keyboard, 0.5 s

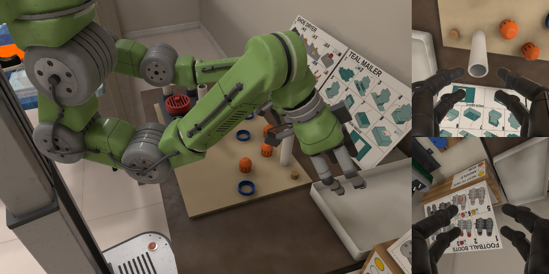R 226 422 391, 56 82 -11, 18 1 98, 60, tips 18 -38 147, 18 38 147, -18 38 147, -18 -38 147. L 232 640 807, 32 94 16, -42 -1 91, 44, tips 18 30 146, 18 -30 146, -18 -30 146, -18 30 146. Base. Camera 839, -4 65 76, 100 6 0

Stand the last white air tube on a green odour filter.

L> d3 f9 s2
